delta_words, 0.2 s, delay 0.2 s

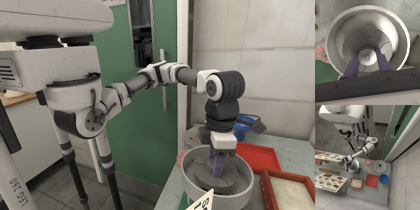R 142 327 343, -1 100 0, -7 0 -100, 39. Base. Camera 513, -2 38 93, 100 5 0

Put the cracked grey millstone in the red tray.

R right 1 up 51 away 1 tipaway 0 close 9 B500500500
